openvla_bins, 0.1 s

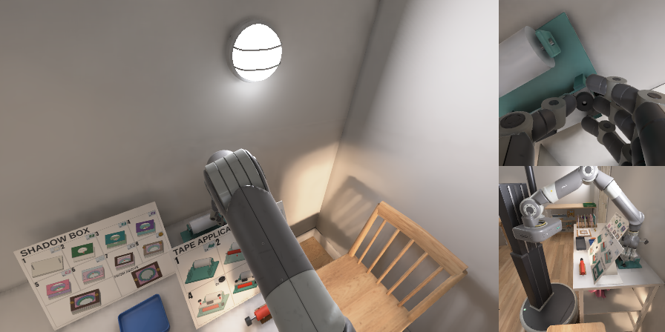R -90 242 1026, 0 77 64, 100 3 -4, 20, tips 0 -19 175, 30 13 175, 0 24 178, -30 11 175. Base. Camera 937, 0 -77 -64

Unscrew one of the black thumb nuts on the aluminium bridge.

128 128 128 128 92 99 8 128 128 128 128 128 128 128 128 128 128 128 128 128 128 128
